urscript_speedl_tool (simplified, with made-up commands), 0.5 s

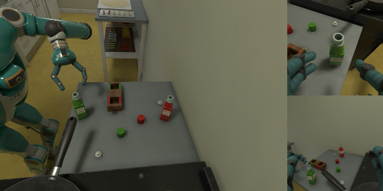R -309 243 102, 77 7 64, 64 6 -77, 126, tips 0 -75 146, 12 74 147, -12 74 147. L -251 451 478, 37 66 -66, -87 0 -49, 66, tips 0 42 145, 12 -41 147, -12 -41 147. Base. Camera 594, 6 72 70, 100 -9 0

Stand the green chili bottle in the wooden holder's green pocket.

right: speedl(in_tool([0.000, 0.000, 0.000, 0.00, 0.00, 0.00]), a=5)
right: rq_move(0)
right: set_thumb([0.000, 0.000, 0.000])
right: set_index([0.000, 0.000, 0.000])
right: set_middle([0.000, 0.000, 0.000])
left: speedl(in_tool([-0.014, 0.004, 0.056, 0.01, -0.01, 0.01]), a=5)
left: rq_move(145)
left: set_thumb([0.000, -0.011, 0.000])
left: set_index([0.000, 0.014, 0.000])
left: set_middle([0.000, 0.014, 0.000])
set_base([0.000, 0.000, 0.000])
